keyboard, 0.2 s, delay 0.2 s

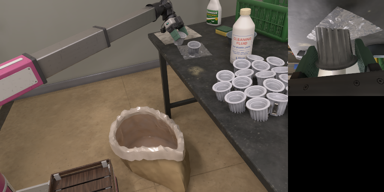R 142 433 1191, 40 77 -49, 65 14 75, 67. Camera 1263, -8 55 83, 99 14 0

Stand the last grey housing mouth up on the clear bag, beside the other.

> d7 f6 s8 k6 l5 x9
